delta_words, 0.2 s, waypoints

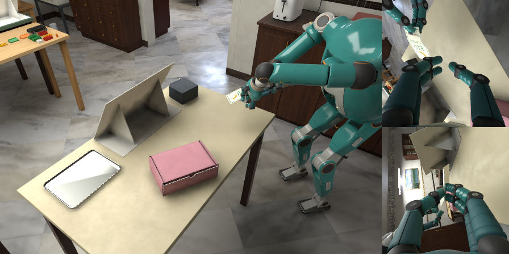R 287 733 1135, -95 20 -23, 20 98 3, 0, tips 0 -8 146, 12 5 146, -12 4 147. L 244 708 1015, -10 87 48, 19 49 -85, 11, tips 0 15 146, 12 -14 147, -12 -13 147. Base. Camera 897, 0 64 77, 100 -1 0

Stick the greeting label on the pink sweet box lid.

R right 0 tipaway 0 open 1t500507497i500495498m500493497 L right 0 tipaway 0 open 1t500500500i500500500m500500500 B501536450
